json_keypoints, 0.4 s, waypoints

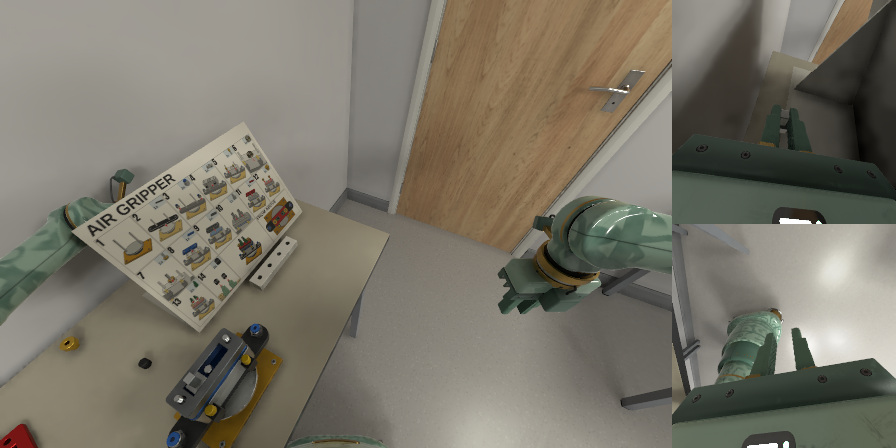R 339 -321 142, 0 0 -100, 1 -100 0, 23. L 615 392 111, 73 -37 -58, -43 -90 3, 11. Base. Head 0 48. Camera 131 0 593, 67 0 -74, 0 -100 0
{"right": {"points": [338.3, -321.0, 261.9, 338.4, -299.8, 141.9, 338.7, -342.3, 141.9]}, "left": {"points": [527.1, 436.0, 180.5, 607.8, 378.0, 111.5, 621.3, 406.2, 110.6]}, "base": [0.0, 0.0, 0.000], "head": [-0.001, 0.837]}

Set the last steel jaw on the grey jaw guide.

{"left": {"points": [498.4, 453.2, 203.0, 576.3, 393.4, 133.2, 586.6, 410.8, 132.8]}, "base": [0.0, 0.2, 0.000]}
